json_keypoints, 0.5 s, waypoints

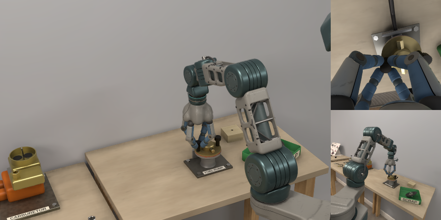R 620 -108 112, 0 0 -100, -99 -17 0, 18, tips 0 -19 157, 18 0 158, 0 19 157, -19 0 157. Base. Camera -461 1125 1142, 62 -62 -48, -72 -69 -4
{"arm": {"points": [620.6, -108.2, 231.9, 639.2, -105.0, 111.8, 601.4, -111.6, 112.0], "thumb": [0.0, -18.6, 157.2], "index": [18.0, 0.0, 157.7], "middle": [0.0, 18.8, 156.8], "ring": [-19.3, 0.0, 157.1]}, "base": [0.0, 0.0, 0.000]}

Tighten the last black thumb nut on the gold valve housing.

{"arm": {"points": [620.1, -107.9, 232.2, 637.5, -86.8, 112.3, 602.5, -127.8, 112.1], "thumb": [0.0, -26.6, 157.0], "index": [27.9, 0.0, 156.9], "middle": [0.0, 26.5, 157.1], "ring": [-26.8, 0.0, 157.3]}}
